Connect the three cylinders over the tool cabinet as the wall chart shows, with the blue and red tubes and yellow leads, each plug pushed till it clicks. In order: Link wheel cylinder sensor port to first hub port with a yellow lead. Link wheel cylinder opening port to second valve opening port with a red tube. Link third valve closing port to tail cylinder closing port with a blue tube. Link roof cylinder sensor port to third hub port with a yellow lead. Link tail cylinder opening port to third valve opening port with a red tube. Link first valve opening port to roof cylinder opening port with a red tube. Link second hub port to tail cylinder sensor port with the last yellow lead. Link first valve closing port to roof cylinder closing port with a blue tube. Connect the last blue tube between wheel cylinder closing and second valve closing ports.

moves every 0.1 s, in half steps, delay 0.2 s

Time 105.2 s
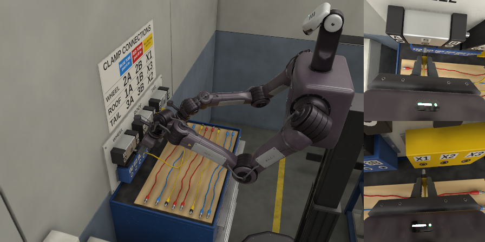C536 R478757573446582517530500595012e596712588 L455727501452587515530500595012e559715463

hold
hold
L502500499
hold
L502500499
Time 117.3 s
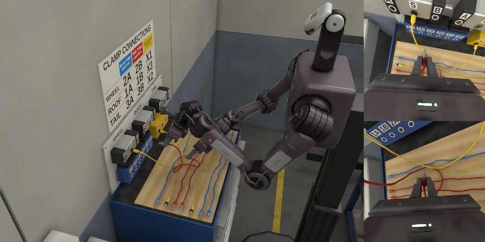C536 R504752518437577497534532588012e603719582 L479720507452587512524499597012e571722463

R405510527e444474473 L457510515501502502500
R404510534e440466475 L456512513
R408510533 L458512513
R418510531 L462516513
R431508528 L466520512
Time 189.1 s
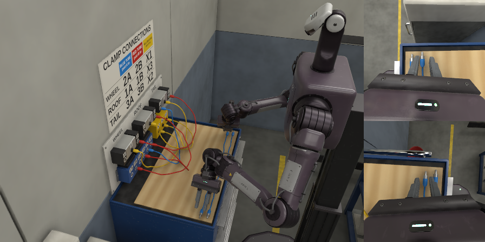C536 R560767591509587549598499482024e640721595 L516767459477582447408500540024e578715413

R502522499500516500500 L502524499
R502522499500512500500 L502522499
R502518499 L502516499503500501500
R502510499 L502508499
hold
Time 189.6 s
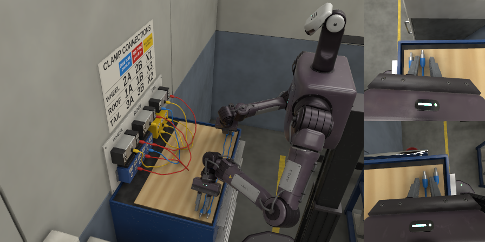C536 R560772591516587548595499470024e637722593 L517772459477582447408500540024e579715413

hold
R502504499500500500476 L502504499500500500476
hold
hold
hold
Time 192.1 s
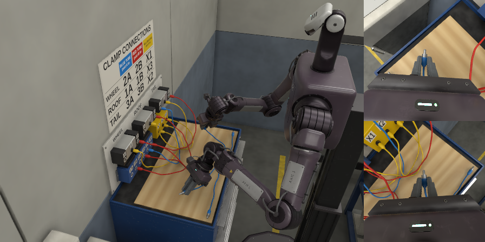C536 R523738558476587544588499548013e608722581 L500757473447582478461500592012e580714411

R429462440500462500500 L467494526500534500500
R429462440501462502500 L467492526500534500500
R429462442499464503500 L469494525500534500500
R429462442498464501500 L468494523501534502500e503518540
R430464444498464501500 L465494525501534502500e491514542
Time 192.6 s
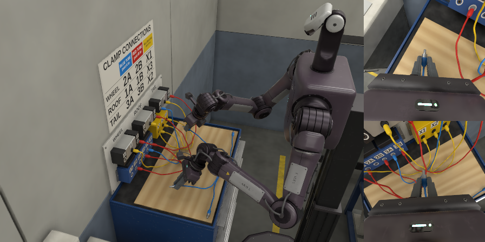C536 R502727541463587533565499576013e593716569 L490756480443582496493500600012e585720418

R430470450499466503500 L458494525500532500500
R430484472499472503500 L445498529500526500500
R431498495498478501500 L429498533500520500500
R432510512498482501500 L415498534500516500500
R435518522499488503500 L409500532501512502500
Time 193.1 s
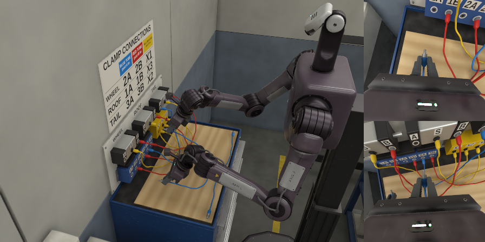C536 R482720529455587520540500592013e580707559 L477756487444582513522500598012e582724429

R444524522499492503500 L417502529501508502500
R456524520500496500500 L432504523500504500500
R474518515500498500500e478468505 L457504515500502500500
R489512509 L479502506
R500506506 L494500502
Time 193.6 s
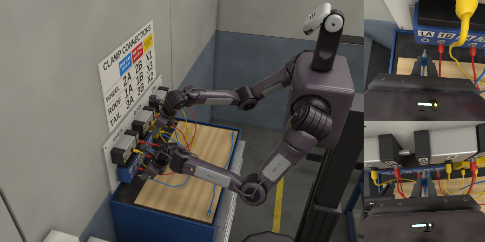C536 R465726533453587515531500595013e573697560 L454757495446582518531500595012e563718441

hold
hold
hold
hold
hold
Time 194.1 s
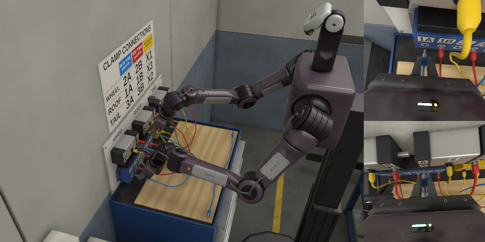C536 R465728533453587515530500595013e571696560 L453757495446582518531500595012e561716442

hold
R506498504 L505496502
R506498504
hold
hold
R503496501 L501498502
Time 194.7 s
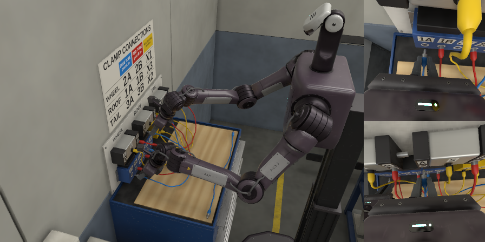C536 R465728534453587515531500595013e572696561 L453757495446582518531500595012e561716442

R499494503 L494496502
R497494503 L493496503
R495494504 L493496505
R495496504 L493498505
R495500504 L495500504
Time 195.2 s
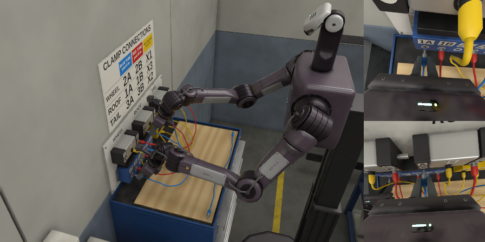C536 R463727534453587515531500595013e571695560 L451757496446582518531500595012e559716443

R497502503 L495500504
R497500503 L495498504
R496496506 L493496505
R491496506501500502500 L491494506501500502500
R488496507 L490494506501500504500
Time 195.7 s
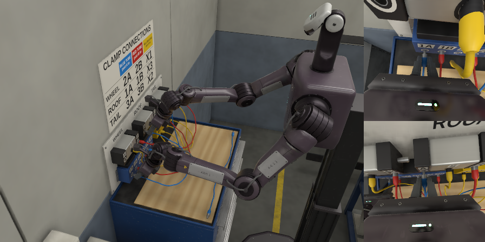C536 R461727535453587515531500595013e570693560 L449758496446582518531500595012e558715444

R488496507500500504500 L486494508
R488494507500500506500 L486492508501500504500
R484494509 L482492509502500506500
R480494510 L478492509
R476494510 L476492510
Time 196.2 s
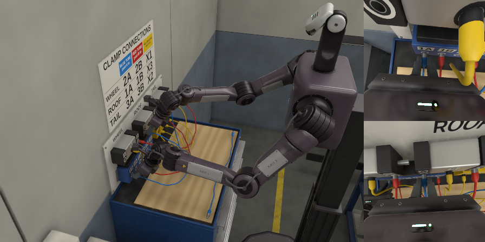C536 R460727535452587516530499595013e568691560 L448758497445582518531500595012e556713445

R480494508 L478492509
hold
hold
R491496506500500504500 L491496506501500504500
R501498502501500502511 L499498503501500502511
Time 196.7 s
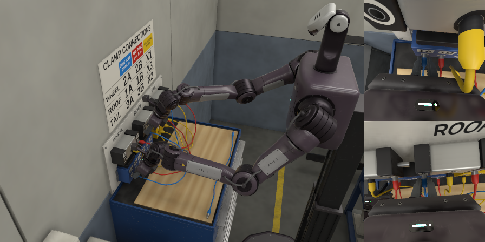C536 R459727535453587516530499595013e567687558 L446758497446582518531500595012e554712447

R503498501500500500500 L501498502
L501498502499500503500
hold
hold
hold
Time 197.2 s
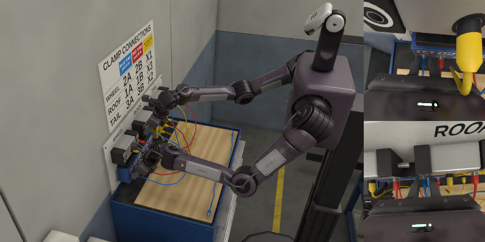C536 R458728536453587516531499595024e567689559 L446758497446582517531501595023e555713446

R511494500
R514494498 L514494498
R523492497 L522492495
R542488492500502500500 L539488489500498500500
R561484486500504500500 L558484483502496499500
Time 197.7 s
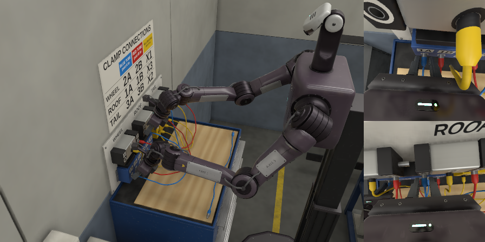C536 R460727535453587516530499595024e568690559 L447757497445582517531501595023e556713445

R581486482500508500500 L580484474500492500500
R596488481501512502500 L591486468500486500500e560526461
R598500493501516502500 L590492466500482500500
R594512509501520502500 L580496468499478498500
R587526534501524502500 L567502473499474496500
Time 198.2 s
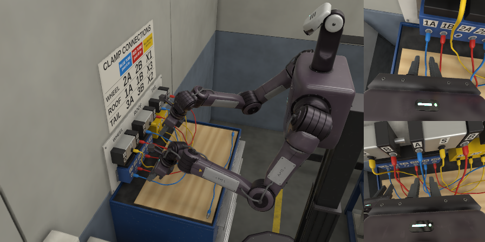C536 R479724531453586519537499593024e578704561 L466754490444582513523500597023e570721437

R582536553501526502500 L558506479500470496500
R580542560503526501500 L554506478500468494500
R580542560503526503500 L556506478500468494500
R582540560503528503500e558522552 L555506476500468496500
R582540560503528503500e559518550 L555506476500468496500
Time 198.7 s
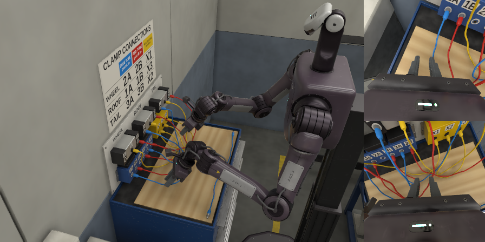C536 R502732541456585530557499582024e593716571 L483755482446584498497500600023e581723428

R580540560503528503500 L555506476500470496500
R579542561503528503500 L553506476500470496500
R578540559503528501500 L551506477501466497500
R574538556501528502500 L549510476499466498500
R571534549500530500500 L546512475499466498500
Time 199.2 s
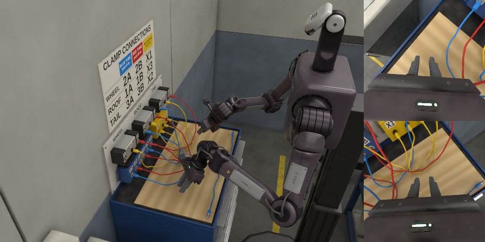C536 R523744558463582543576500565024e610720587 L497757476452586484467500594023e586721421

R568532546500532500500 L544510476500464500500
R566532547500532500500 L542512476500462500500
R564532547500532500500 L542512476500462500500
R564530547500532500500 L542512476500464500500
R566530547502532499500 L542512476500464500500
